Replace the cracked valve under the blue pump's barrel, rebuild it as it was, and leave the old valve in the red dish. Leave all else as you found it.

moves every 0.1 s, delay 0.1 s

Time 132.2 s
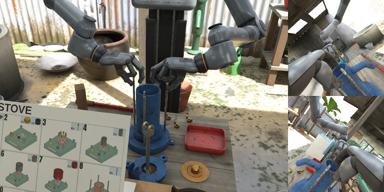C530 R494606456547587488584451478023t517527623i525566624m506567624r487540566e407541533 L518608452452587507586549487044t517483623i526423625m506423624r487460567e611580515

Lt500495500i499505500m500505500
Lt500490500i499511500m500510500
Lt500496500i500502500m500501500
Lt501485497i500507498m500506498r500500498
Lt500499500i500503500m500504500r500499500
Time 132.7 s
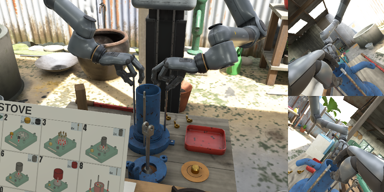C530 R494606456547587488584451478023t517527623i525566624m506567624r487540566e407541533 L518608452452587507586549487031t517477623i526430625m506429624r487460567e611580515

Lt500499501m500503501r500500501
Lt500503501i500498501m500499501r500500501
Lt501486497i500506499m500506498r500500498
Lt500499500i500501500m500502500r500501500
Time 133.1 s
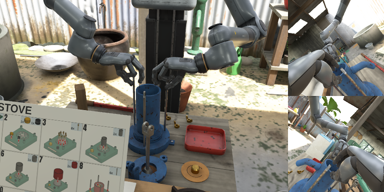C530 R494606456547587488584451478023t517527623i525566624m506567624r487540566e407541533 L518608452452587507586549487025t517474623i525432625m506432624r487460567e611580515

Lt500495499i500504499m500503499r500500499
R502504499 L498504500t499507501i500498500m500498501r500500501
R504512498e505514498 L494512500t500505501
R504518498e506519500 L494517500i500498501
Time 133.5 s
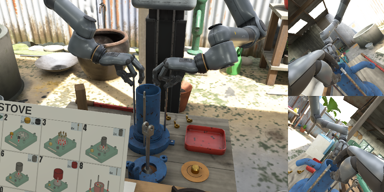C530 R494607456547587488584451478023t517527623i525566624m506567624r487540566e407541532 L518608452452587507586549487017t517468622i525436624m506435623r487460566e611581515

R503518499 L496518500
R501516500 L498516500
R500513500 L500514500
R501508500 L501509500
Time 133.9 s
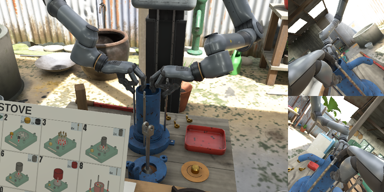C530 R495614455547587488584451478023t517527623i525566624m506567624r487540566e410548532 L516616452452587507586549487023t517473623i525433625m506433624r487460566e608582515

R500503500
hold
hold
hold
Rt500504500i500496500m500496500 L500500500t500495500i499505500m500504500
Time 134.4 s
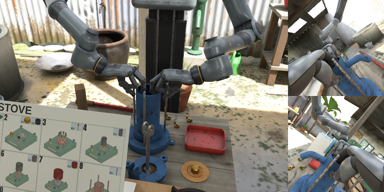C530 R495616455547587488584451478023t517527623i525566624m506567624r487540566e410549532 L516618452452587507586549487023t517473623i525434625m506433624r487460566e608583516

hold
Rt500504500i500496500m500496500 Li499506500m500504500
Rt500504500i500496500m500496500 Lt500496500i499506500m500504500
Rt500504500i500496500m500496500 Li499506499m500504500
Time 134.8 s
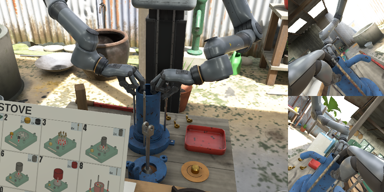C530 R495616455547587488584451478014t517531623i525562624m506562624r487540566e410549532 L516618452452587507586549487013t517468623i525439625m506438624r487460566e608583516

Rt500504500i500495500m500495500 Lt500496500i500501499m500504500
Rt500504500i500501500m500495500 Lt500501500m500505500
Rt500502500i500501500m500495500 Lm500505500
Rt500499500m500495500 Lm500505500
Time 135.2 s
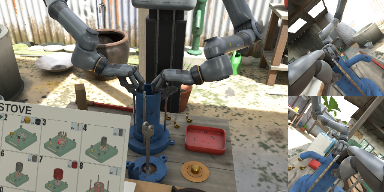C530 R495616455547587488584451478007t517535624i525561625m506557625r487540566e410549532 L516618452452587507586549487009t517467624i525440624m506443624r487460566e608583516

Rt501512496i499491498m500495497r500500499 Li500499500m500505500
Rt503525489i499485495m500489493r500500497 Lt501489497i500504499m500504498r500500499
Rt503526489m500489493 Lt502481494i499508498m500506496r500500497
Rt503526488i499486494m500488493r500500497 Lt502478492i499510496m500509494
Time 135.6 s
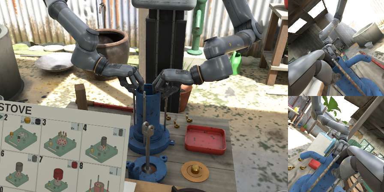C530 R495617455547587488584451478003t517538623i525558625m506555624r487540564e410549532 L516618452452587507586549487005t517465623i525441624m506446625r487460566e608583516

Rt504528487i499485494m500486492r500500497 Lt502477490i499511495m500511493r500500497
R500498500501500500500t504531484i499483493m500485491r500500497 L500498500501500500500t503474489i499513495m500513492r500500497
R500496500502500499500t505532484m500484491r500500497 L500496500503500500500t504471487i499514495m500514492r500500497
R500494499503499499500r500500497 L500494500504500500500t504469484i499516493m500516490r500500497
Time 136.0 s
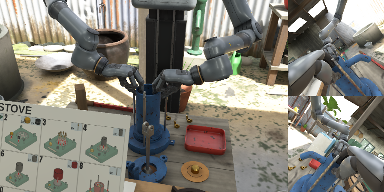C530 R495616456547588489585452477002t517538622i524558624m506555624r487540561e410549532 L516618452453588508587548487003t517463623i524442624m506447624r487460562e608583515

R500492499504499499500 L500492500504500500500r500500497
R500490500503500498500 L500490500504500500500
R501491502503500498500t505532483r500501499 L500490501504500500500r500499498
R500487501503500498500 L500489502503500500500
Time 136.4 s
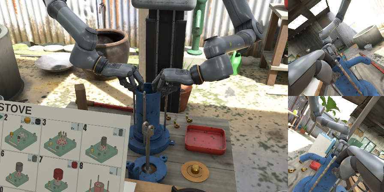C530 R495615455548588494584452474001t516538623i524557624m506555624r487540558e411548531 L516616452454588514587548491002t516463622i524443624m506447624r487460558e608582514

R500485501503500498500 L501484501503500500500
R500479501502500499500r500501499 L501477501t505469485m500515491r500499499
R500470501e494483500 L501469501501500501500
R500460501500500499500e493478500 L501460502
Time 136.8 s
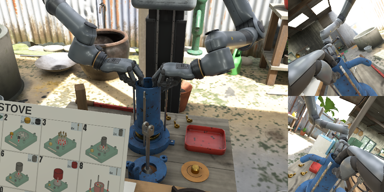C530 R495608455549587498584453472001t516539622i524557624m506555624r487542557e410546531 L516610452454587517588547492002t516463622i524443624m506447624r487458557e608580512

R500453502501500499500e492475502 L501452502
R499448502e492474504 L501448502501500501500
R499448501e493475505 L500448502
R499447501e495475504 L501447501
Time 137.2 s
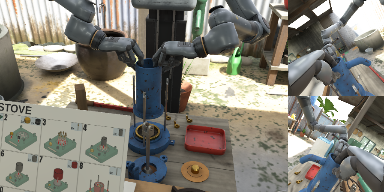C530 R495589455549587498584453472001t516539622i524557624m506555624r487542557e406535532 L516590452454587518588548493002t516463622i524443624m506447624r487458557e611577509

R500448501501500499500e495474504 L501447502
R500448501 L501448502501500500500
R500449501 L501449502
R498451502t507531484m500483490r500501500 L499451503
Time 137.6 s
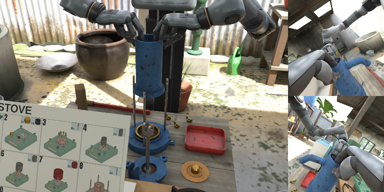C530 R495567455549587499583453472001t516539622i524557624m506555624r487542557e405524533 L516569452455587518588547493002t516463622i524443624m506447624r487458557e612571503

R495456505500499499500e497492506 L497456506
R487467512500498499500e494495513 L489467514500499501500
R475484522500498499500e489498526 L477483525500497501500
R466495530500497499500e487501535 L468496534500496501500
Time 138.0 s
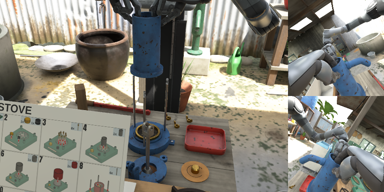C530 R492552458549587500584453473001t516539622i524557624m506555624r486543557e403519537 L513553455454587518588547495002t516463622i524443624m506447624r487458557e612565498

R461500535500496499500e488503538 L462500540501496501500
R459501537500495499500e490504539 L461501541501496501500
R460502536501495499500e492504541 L462501541500496502500
R462508535501496499500e495502538 L463507540500496502500e486511503
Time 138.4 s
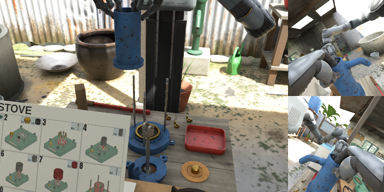C530 R475552473549587502585452479001t517539622i524557624m506555624r486543557e398520553 L497554471454587515588547500001t516463622i524443624m506447624r487458557e609567498

R464516533500496500500e497501534 L466515537500496501500e484516506
R470528527500496500500e498511526 L471527531500497501500e487520511
R480540519e499526516 L480538521500498502500e494512510
R489549511501499499500e501542510 L490547511e502521523
